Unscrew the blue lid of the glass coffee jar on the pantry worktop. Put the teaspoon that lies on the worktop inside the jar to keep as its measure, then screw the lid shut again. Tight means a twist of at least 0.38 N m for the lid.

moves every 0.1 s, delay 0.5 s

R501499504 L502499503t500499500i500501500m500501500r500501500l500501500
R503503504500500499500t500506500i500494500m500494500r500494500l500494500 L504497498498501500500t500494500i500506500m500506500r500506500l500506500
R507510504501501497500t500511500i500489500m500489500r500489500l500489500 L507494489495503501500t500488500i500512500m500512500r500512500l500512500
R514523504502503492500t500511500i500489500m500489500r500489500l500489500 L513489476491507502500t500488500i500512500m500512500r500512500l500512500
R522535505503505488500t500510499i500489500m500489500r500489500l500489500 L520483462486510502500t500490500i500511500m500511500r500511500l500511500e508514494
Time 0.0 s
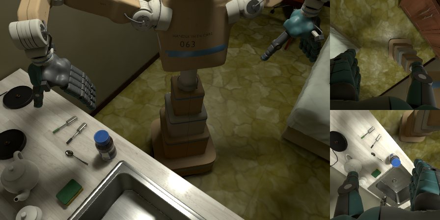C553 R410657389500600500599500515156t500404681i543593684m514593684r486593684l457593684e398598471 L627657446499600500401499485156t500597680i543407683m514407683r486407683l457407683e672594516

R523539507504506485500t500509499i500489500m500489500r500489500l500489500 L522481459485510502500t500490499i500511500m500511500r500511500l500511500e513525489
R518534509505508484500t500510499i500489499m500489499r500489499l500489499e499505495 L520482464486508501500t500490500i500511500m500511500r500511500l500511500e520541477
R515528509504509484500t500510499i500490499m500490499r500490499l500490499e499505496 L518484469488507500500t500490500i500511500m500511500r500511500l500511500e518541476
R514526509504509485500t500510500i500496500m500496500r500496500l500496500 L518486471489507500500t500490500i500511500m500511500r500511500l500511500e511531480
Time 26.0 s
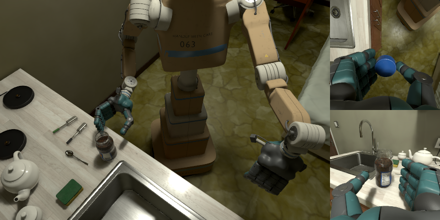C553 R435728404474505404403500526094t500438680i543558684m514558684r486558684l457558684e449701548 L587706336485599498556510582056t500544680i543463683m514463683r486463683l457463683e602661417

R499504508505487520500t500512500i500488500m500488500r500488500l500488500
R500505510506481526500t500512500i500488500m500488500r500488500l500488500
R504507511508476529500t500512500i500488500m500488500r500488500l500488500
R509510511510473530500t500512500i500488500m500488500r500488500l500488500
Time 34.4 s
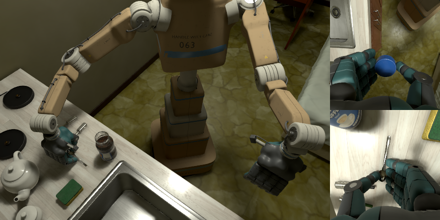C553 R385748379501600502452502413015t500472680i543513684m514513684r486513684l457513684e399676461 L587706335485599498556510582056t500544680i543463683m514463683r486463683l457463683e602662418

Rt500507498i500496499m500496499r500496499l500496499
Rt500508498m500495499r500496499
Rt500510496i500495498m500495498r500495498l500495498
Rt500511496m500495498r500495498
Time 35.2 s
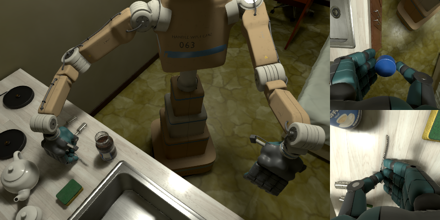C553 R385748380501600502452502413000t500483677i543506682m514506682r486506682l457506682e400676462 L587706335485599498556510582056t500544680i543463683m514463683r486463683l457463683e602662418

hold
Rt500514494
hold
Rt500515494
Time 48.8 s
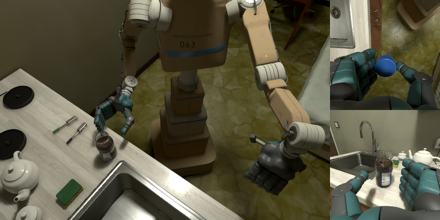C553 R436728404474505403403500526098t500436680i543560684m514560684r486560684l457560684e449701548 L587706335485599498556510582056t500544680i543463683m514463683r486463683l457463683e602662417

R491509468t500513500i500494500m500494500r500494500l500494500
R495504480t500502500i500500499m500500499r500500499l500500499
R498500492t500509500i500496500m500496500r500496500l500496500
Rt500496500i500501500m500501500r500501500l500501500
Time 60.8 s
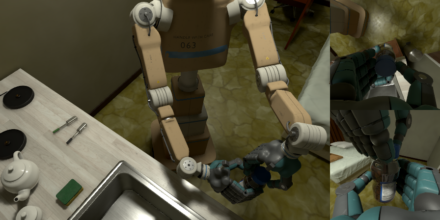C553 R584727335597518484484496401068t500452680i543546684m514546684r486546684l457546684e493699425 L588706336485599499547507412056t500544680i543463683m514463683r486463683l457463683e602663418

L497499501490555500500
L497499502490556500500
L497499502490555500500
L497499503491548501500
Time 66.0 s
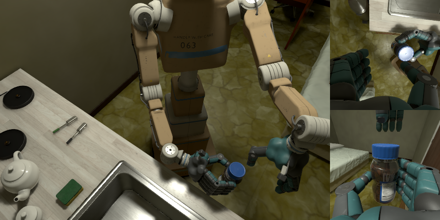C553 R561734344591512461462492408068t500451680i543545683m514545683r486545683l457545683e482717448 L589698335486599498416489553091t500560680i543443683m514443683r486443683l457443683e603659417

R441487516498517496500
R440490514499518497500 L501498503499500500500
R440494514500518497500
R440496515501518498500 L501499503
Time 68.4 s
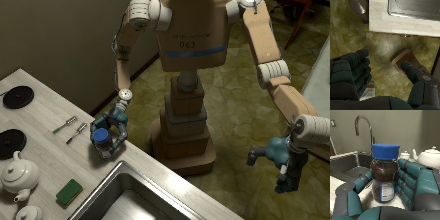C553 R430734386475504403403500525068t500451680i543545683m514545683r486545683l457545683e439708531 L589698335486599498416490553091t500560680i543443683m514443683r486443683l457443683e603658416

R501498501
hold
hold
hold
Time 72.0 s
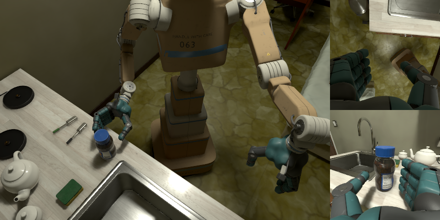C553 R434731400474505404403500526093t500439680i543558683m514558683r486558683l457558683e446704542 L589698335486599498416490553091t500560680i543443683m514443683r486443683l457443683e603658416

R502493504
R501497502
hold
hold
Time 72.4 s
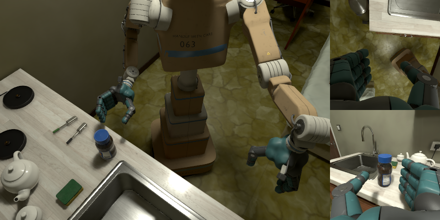C553 R438719414474505404403500526093t500439680i543558683m514558683r486558683l457558683e453693558 L589698335486599498416490553091t500560680i543443683m514443683r486443683l457443683e603657416

hold
hold
hold
hold
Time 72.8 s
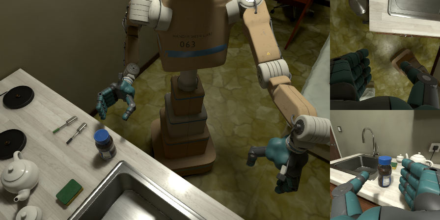C553 R438717416474504404403500526093t500439680i543558683m514558683r486558683l457558683e455690560 L588698335486599498416490553091t500560680i543443683m514443683r486443683l457443683e603657416

hold
hold
hold
hold
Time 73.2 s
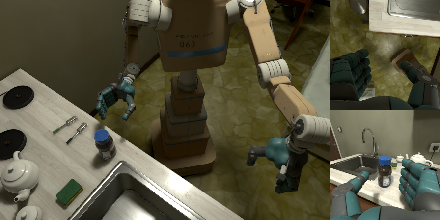C553 R438717416474504404403500526093t500439680i543558683m514558683r486558683l457558683e455690560 L589698335486599498416490553091t500560680i543443683m514443683r486443683l457443683e603657416

hold
hold
hold
hold
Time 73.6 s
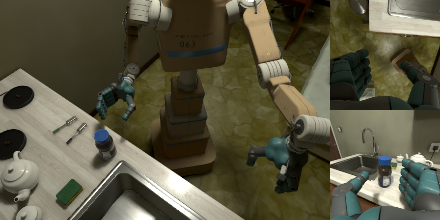C553 R438717416474504404403500526093t500439680i543558683m514558683r486558683l457558683e455690560 L589698335486599498416490553091t500560680i543443683m514443683r486443683l457443683e603657416

hold
hold
hold
hold
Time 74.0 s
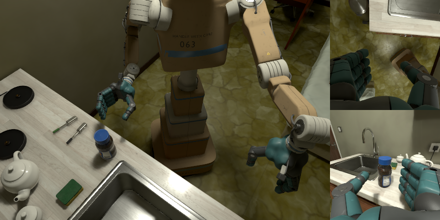C553 R438717416474504404403500526093t500439680i543558683m514558683r486558683l457558683e455690560 L589698335486599498416490553091t500560680i543443683m514443683r486443683l457443683e603657416

done
